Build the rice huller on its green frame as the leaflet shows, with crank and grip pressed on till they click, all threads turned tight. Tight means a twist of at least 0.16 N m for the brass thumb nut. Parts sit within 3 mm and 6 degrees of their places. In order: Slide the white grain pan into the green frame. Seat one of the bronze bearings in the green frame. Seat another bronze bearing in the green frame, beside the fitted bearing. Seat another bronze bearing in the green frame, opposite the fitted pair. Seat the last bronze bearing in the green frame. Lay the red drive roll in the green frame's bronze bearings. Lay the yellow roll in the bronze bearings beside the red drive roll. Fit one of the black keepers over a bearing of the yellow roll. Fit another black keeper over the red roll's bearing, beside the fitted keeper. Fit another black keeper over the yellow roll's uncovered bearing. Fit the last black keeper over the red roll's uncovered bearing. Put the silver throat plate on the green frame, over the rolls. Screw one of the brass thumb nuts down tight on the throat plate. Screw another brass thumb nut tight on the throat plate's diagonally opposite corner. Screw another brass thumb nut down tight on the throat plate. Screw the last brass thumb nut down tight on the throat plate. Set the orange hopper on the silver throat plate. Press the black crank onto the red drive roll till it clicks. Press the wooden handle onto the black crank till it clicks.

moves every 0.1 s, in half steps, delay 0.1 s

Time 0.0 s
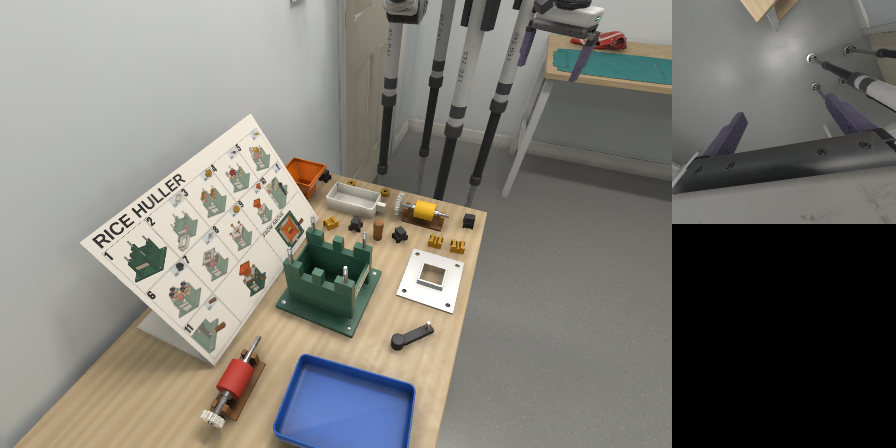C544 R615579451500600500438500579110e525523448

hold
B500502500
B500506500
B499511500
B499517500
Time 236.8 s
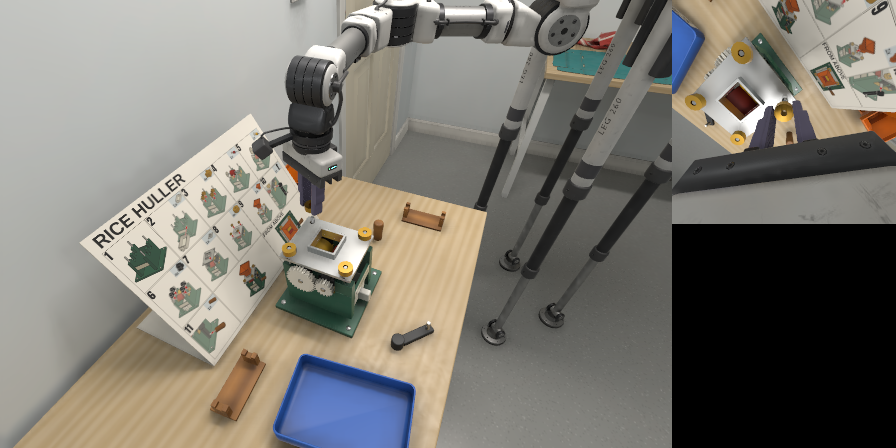C544 R483610376492599494436499577025e528552460

R500510500500492500500
R500518500500488498500
R500522500500488498500
R502524500500492498500
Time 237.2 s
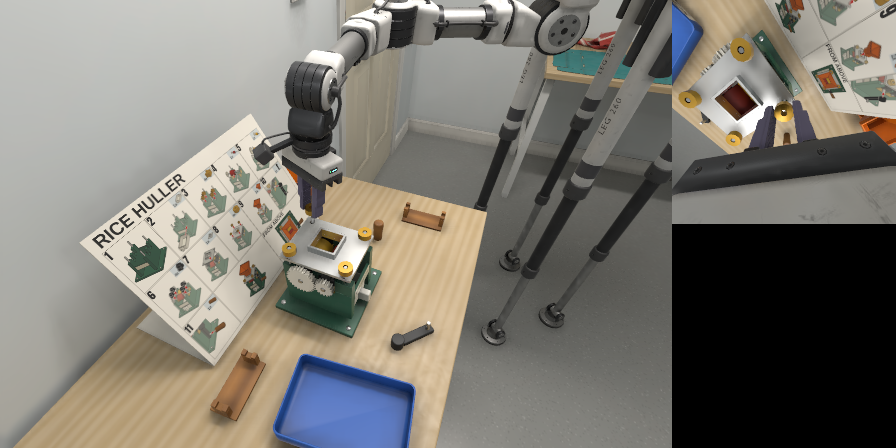C544 R483614376493600494430500572025e528554460

R502522500500496500500
R500518500
R500512500500500500510
R500506500500500500507
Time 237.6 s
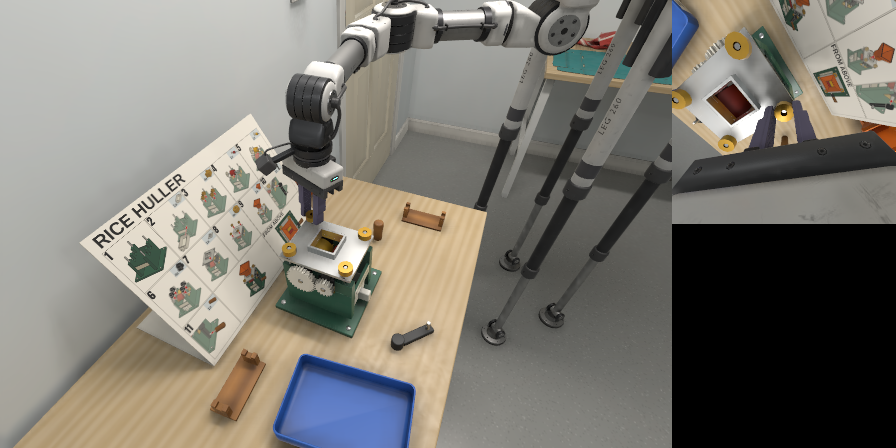C544 R483617376493600494430500571025e528556460

hold
hold
R500502500
hold
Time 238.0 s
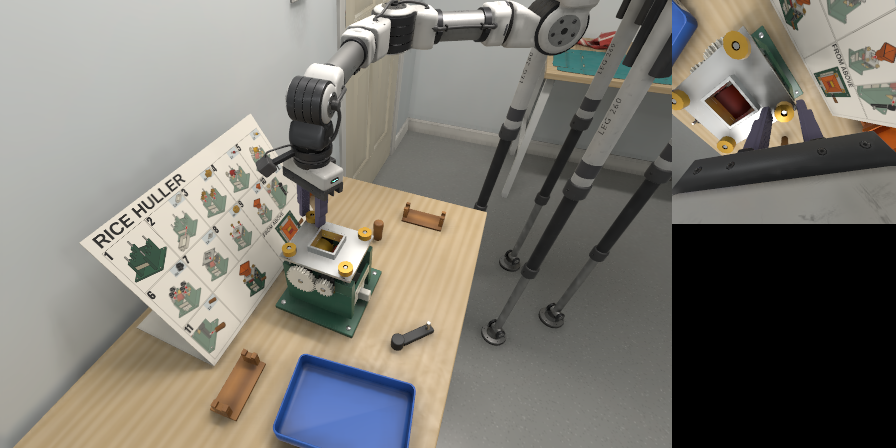C544 R484617376493600494430500571032e528556460

hold
R500502500503500496500
R500504500507500493500
R502504500510500490500
R502502502508500491500
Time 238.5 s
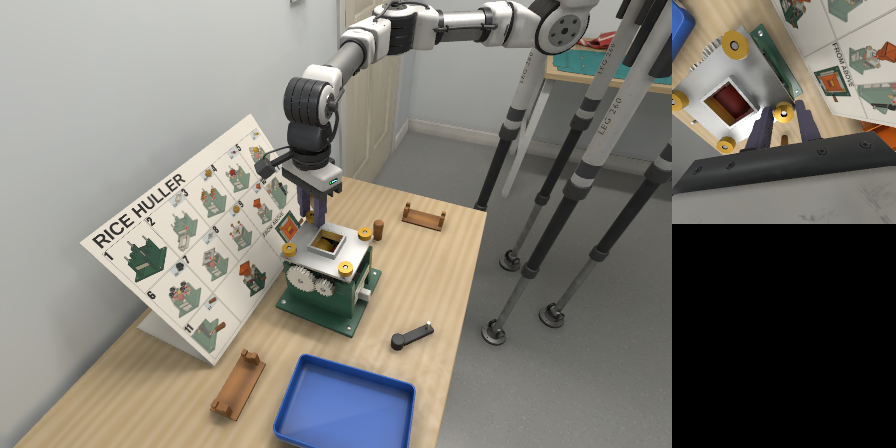C544 R484618376496600497430500571032e528556456

R500500502505500495500
hold
hold
hold
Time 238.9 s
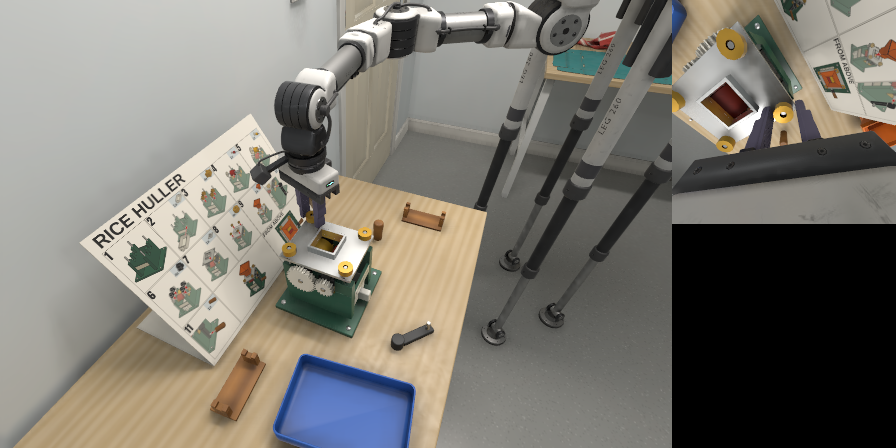C544 R484618376500600500430500571032e528556454

R500500500500500500468
hold
hold
hold
hold
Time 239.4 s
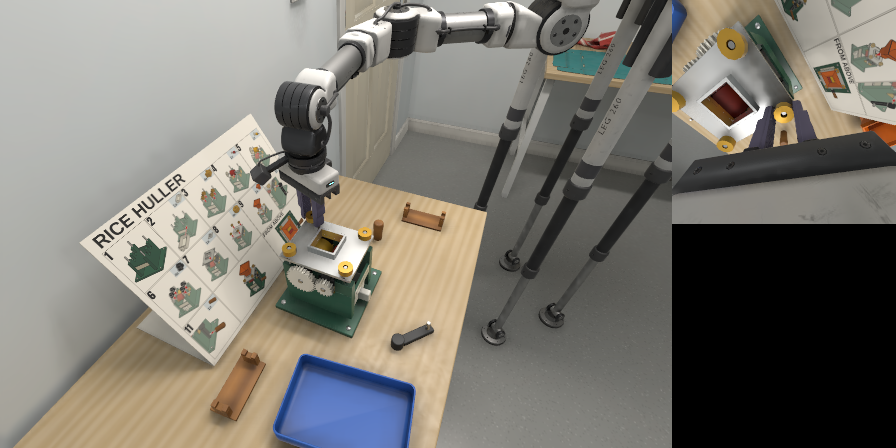C544 R484618376500600500430500571025e528556454

hold
R500500500500526500500
R500502500500570500500
R500502500500604500500
R500500500500616500500
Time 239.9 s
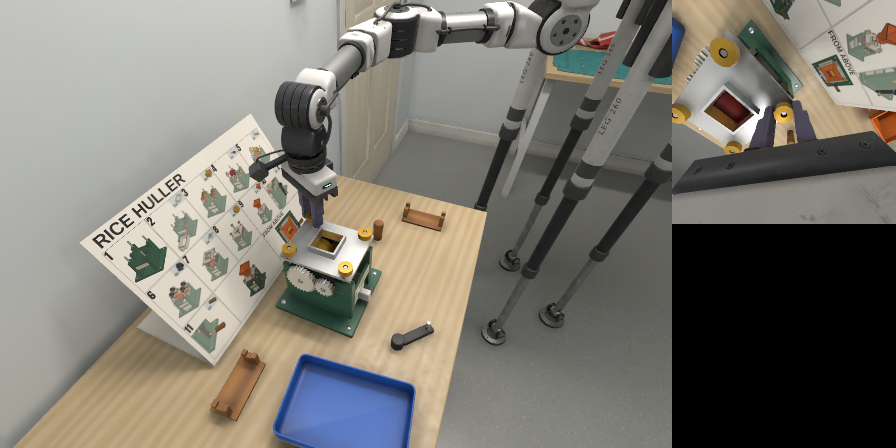C544 R484618376500600500455500589025e528556454

R500500500500618500500
R500500500500620500500e498506502
R500500500500620500500
R500500500500618500500
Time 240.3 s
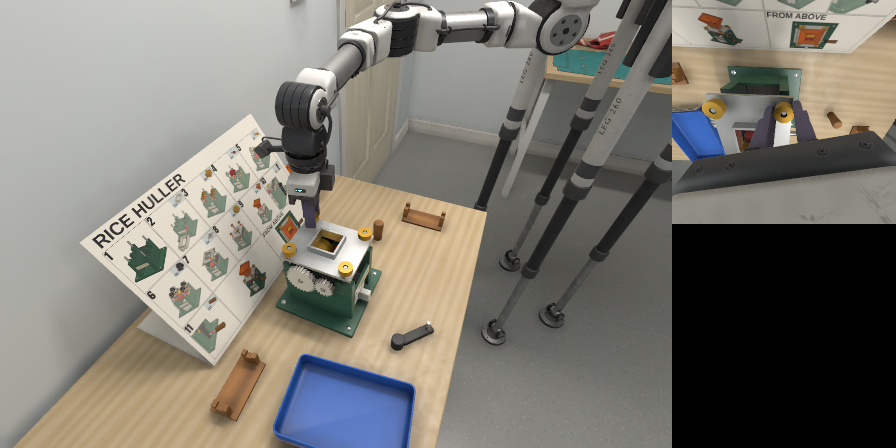C544 R484618376500600500537500593025e528557454

R500500502500618500500
R500500502500618498500
R500500502500620498500
R500500502500620498500
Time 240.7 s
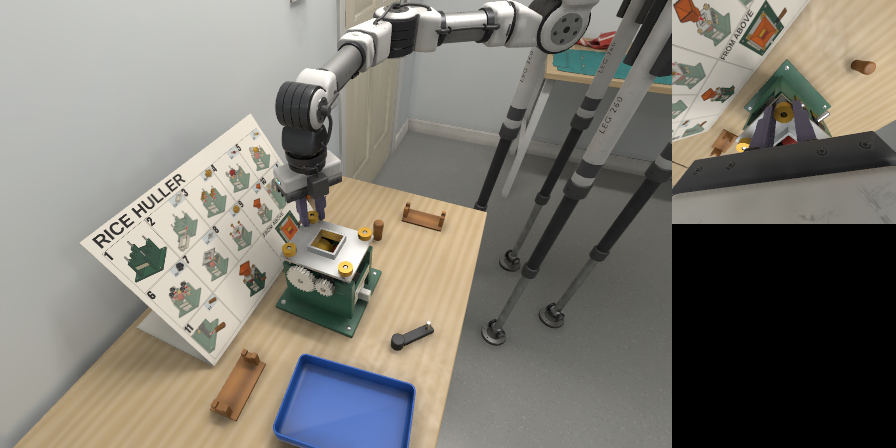C544 R484618376500600500594501534025e528556454

R500500502502618498500
R500500502502618498500
R500500502500620498500
R500500502500620500500
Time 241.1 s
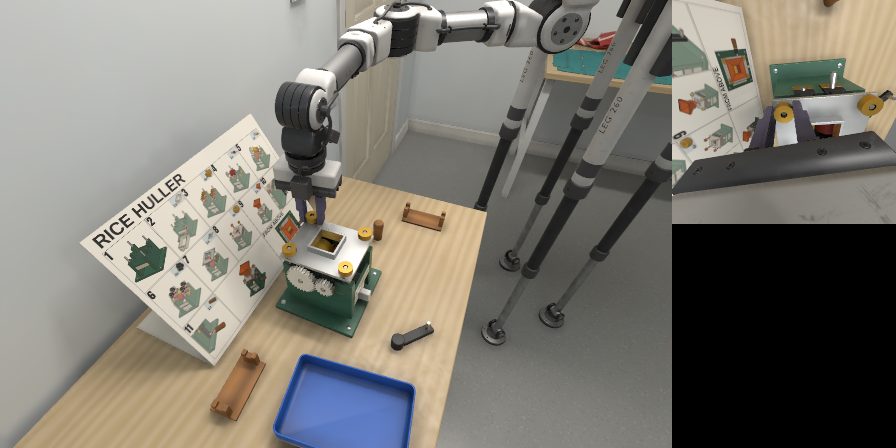C544 R484618376500600500582500443025e528556454

R500500502500618498500
R500500500500618498500e500506500
R500500500500620500500
R500500500500620500500
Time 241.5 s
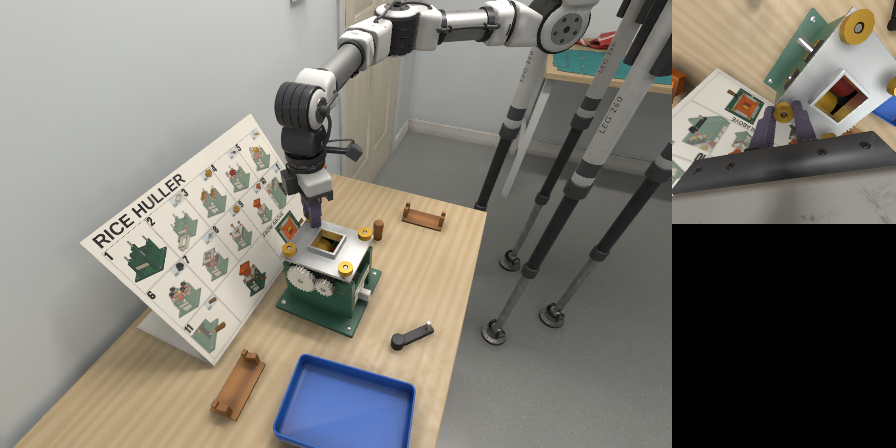C544 R484618376500600500523500403025e528556454

R500500502500618498500
R500500500500618498500
R500500500500618498500
R500500500502620500500
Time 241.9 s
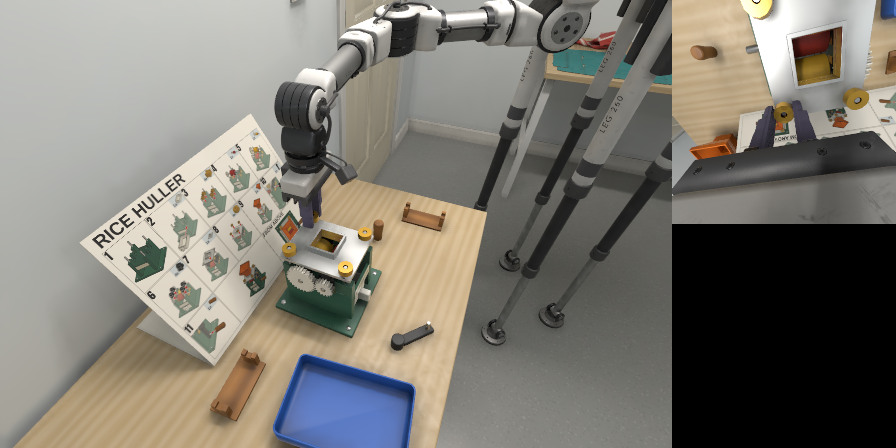C544 R484618376500600500434499425025e528556454

R500500500502620500500
R500500500500618498500
R500500500500592498500
R500498500500548500500
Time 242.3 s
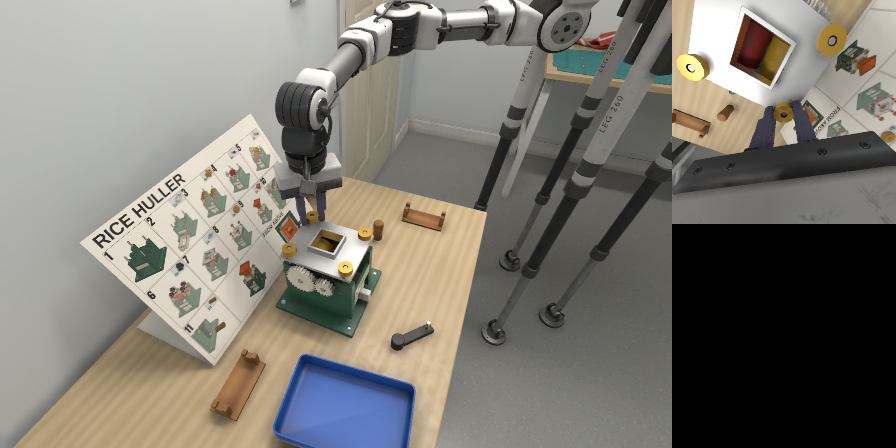C544 R484618376500600500400500494025e528555454

hold
R500498500500502498500
hold
hold
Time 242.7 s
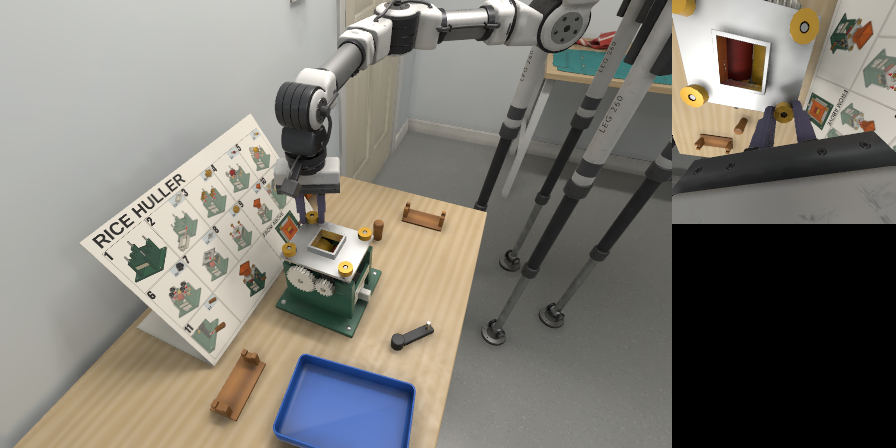C544 R484618376499600500400499500025e528555454

R500498500500500500510
R500498500500500500507
hold
hold
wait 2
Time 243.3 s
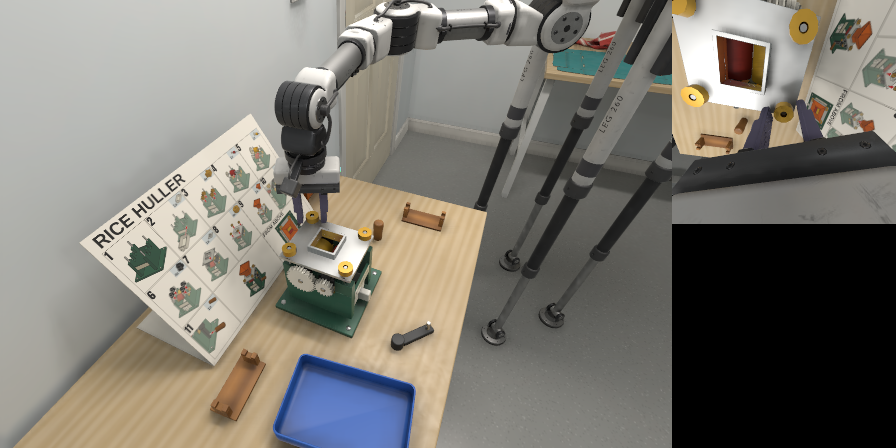C544 R484618376500600500400500500032e528555454

R500502500500474500500
R500502500500430500500
R500502500500396500500
R500500500500384500500
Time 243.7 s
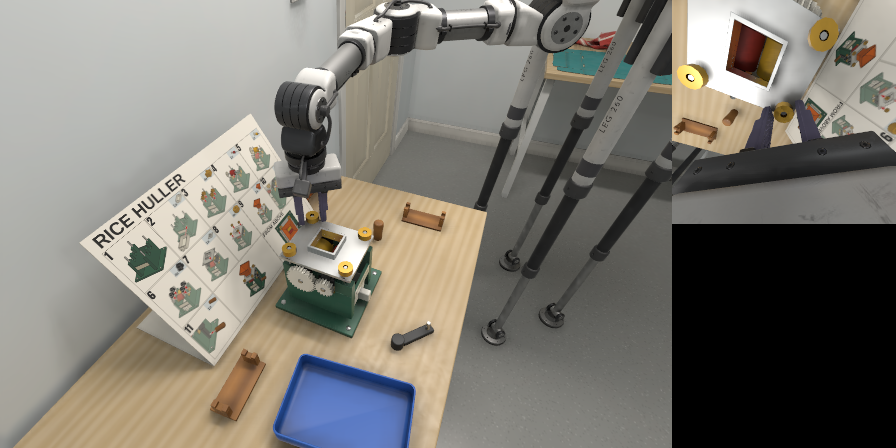C544 R484618376500600500409500460032e528555454

R500500500500382500500
R500500500500380500500
R500500500500380500500
R500500500500382500500
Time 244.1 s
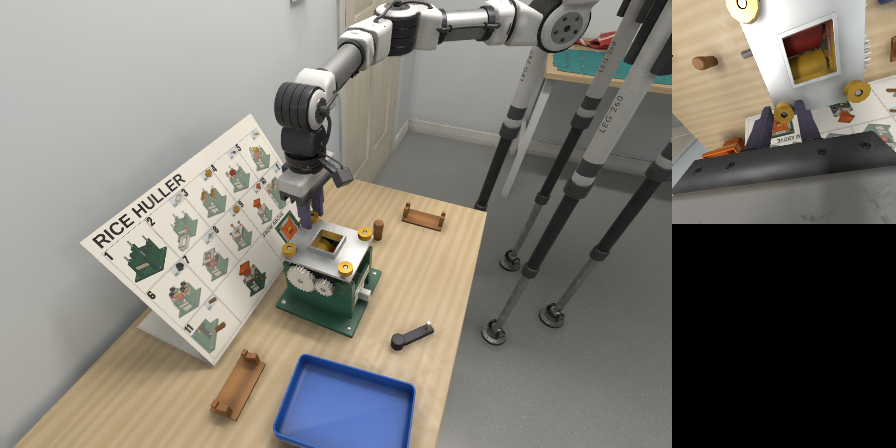C544 R484618376500600500480500402032e528555454

R500500500498382500500
R500500500498382500500
R500500500500382502500
R500500500500382502500
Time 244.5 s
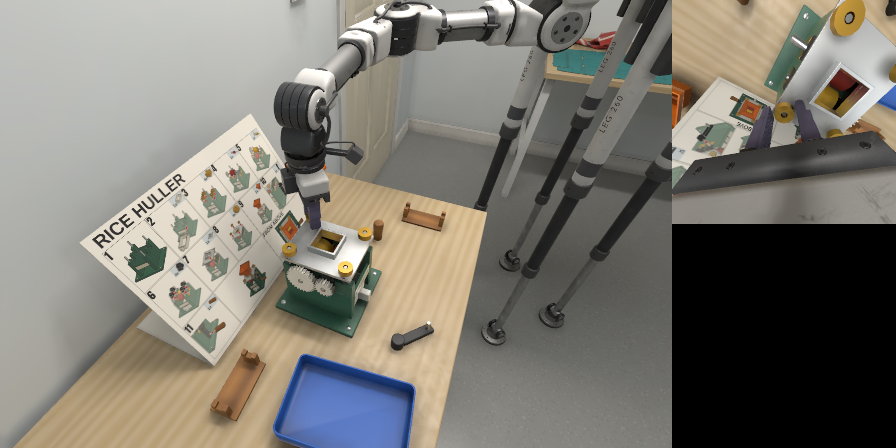C544 R484618376499600500560501420032e528555454

R500500500500380500500
R500500500500380500500
R500500500500382500500
R500498500498382500500
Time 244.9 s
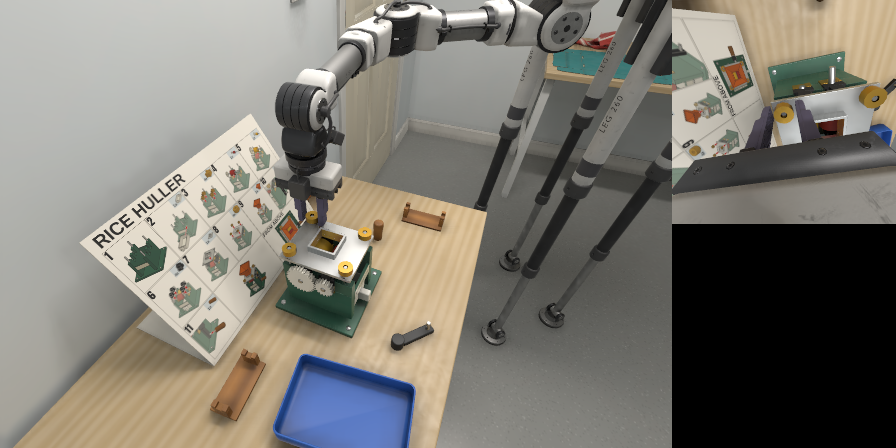C544 R484618376499600500598501481032e528555454

R500498500498382500500
R500500500500382500500
R500500500500382500500
R500500500500380500500e498508498
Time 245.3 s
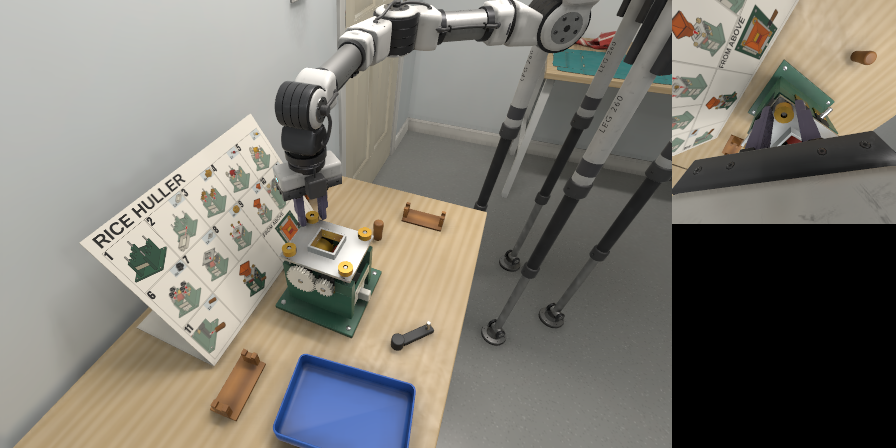C544 R484618376500600500579500561032e528556454

R500500500500380500500
R500502500500382500500
R500500500500382500500
R500500500500382500500
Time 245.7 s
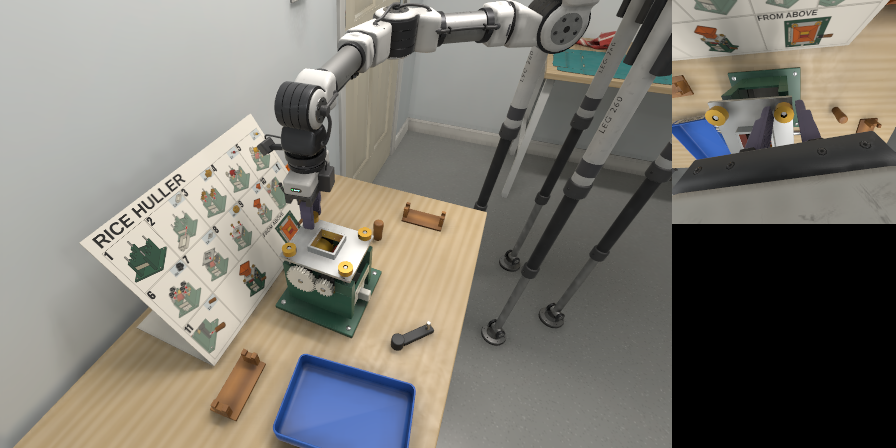C544 R484618376500600500507500600032e528557454

R500500500500382500500
R500500500500382500500
R500500500500406500468
R500500500500450500500
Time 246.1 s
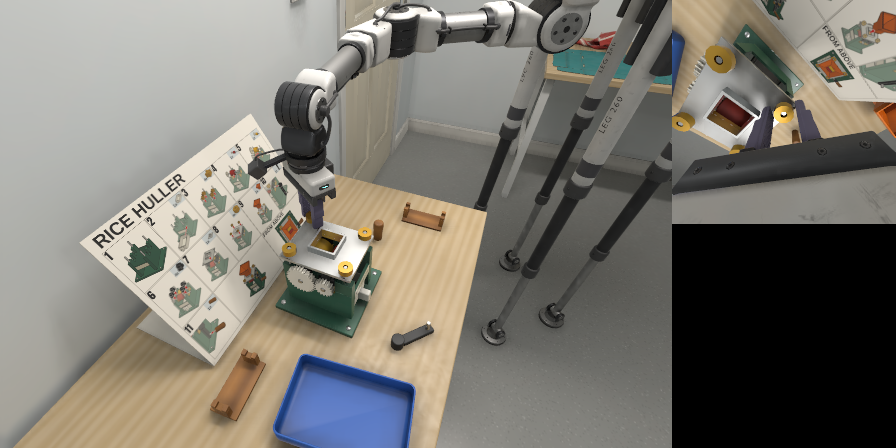C544 R484618376500600500431500572032e528557454

hold
hold
hold
hold
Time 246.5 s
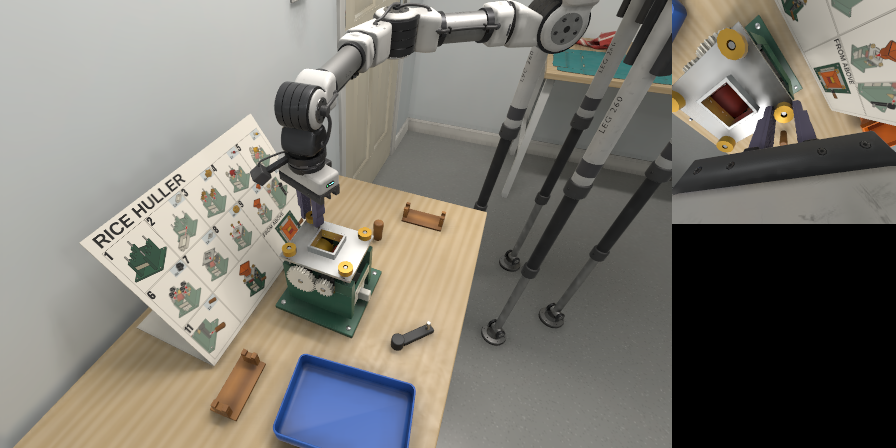C544 R484618376500600500429500571025e528557454

R500500500500526500500
R500500500500570500500
R500500500500604500500
R500500500500618500500
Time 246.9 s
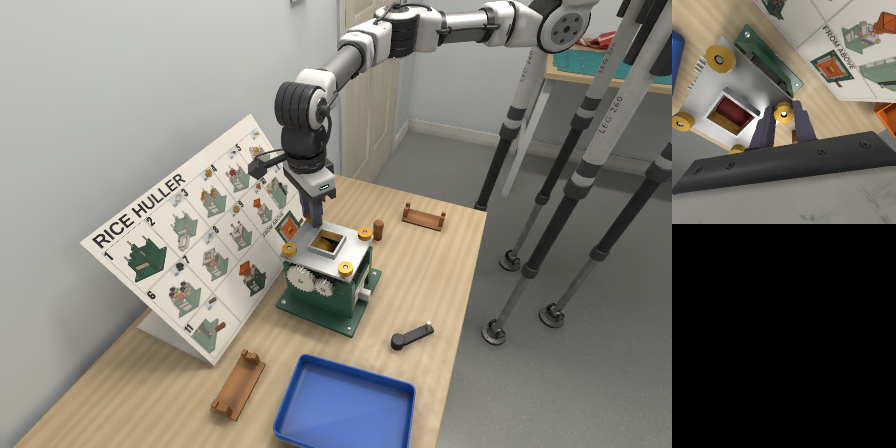C544 R484618376500600500464500593025e528556454

R500500500500620500500
R500500500500618500500
R500500500500618500500
R500500500500618500500e498504502
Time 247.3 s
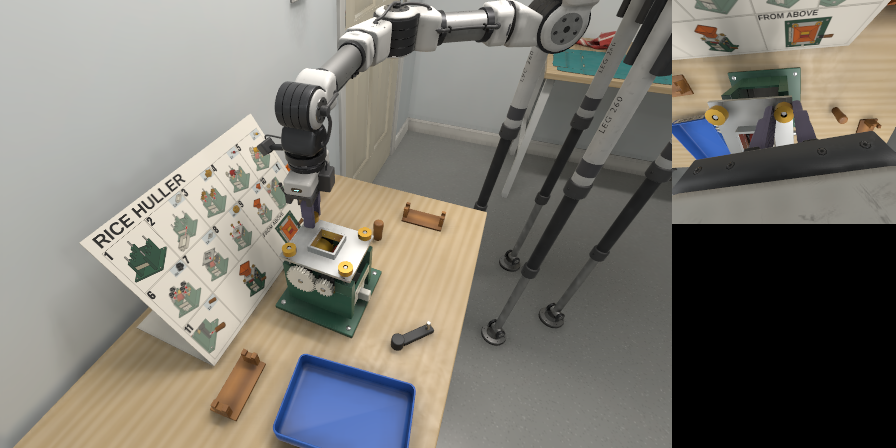C544 R484618376500600500556500583025e528556454

R500500500500618500500
R500500500500620498500
R500500500500620498500
R500500500500618500500
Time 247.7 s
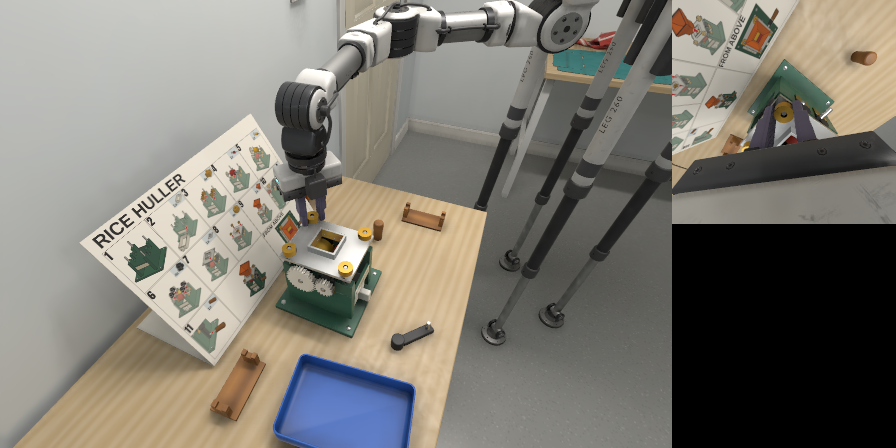C544 R484618376500600500599501513025e528556454

R500500500500618500500
R500500500500620498500
R500500500500620498500
R500500500500618498500
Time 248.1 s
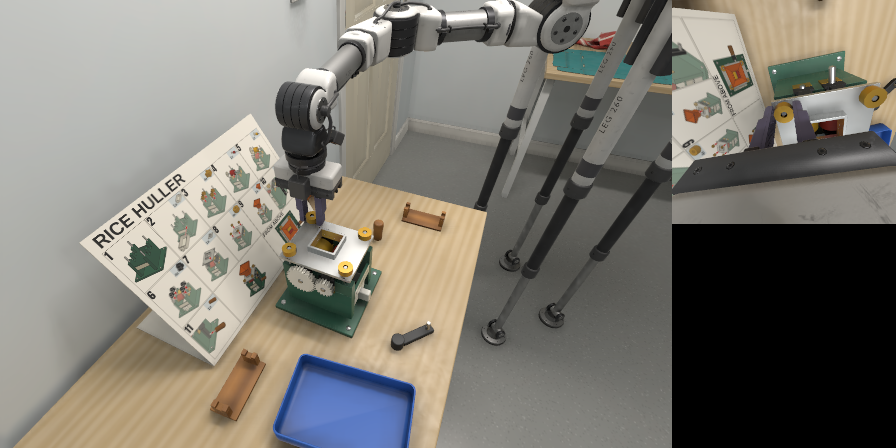C544 R484618376499600500582500443025e528556454

R500500500500618498500
R500500500500618498500e500506500
R500500500500618500500
R500500500500620500500
